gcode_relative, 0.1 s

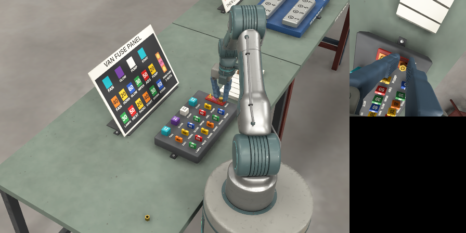R 205 -568 72, 0 0 -100, -98 19 0, 20. Base. Camera 23 973 1346, 18 -72 -67, -97 -25 0

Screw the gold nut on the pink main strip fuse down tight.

G91 G1 X0.0 Y0.0 Z0.0 A0.0 B0.0 C0.0 S12.4
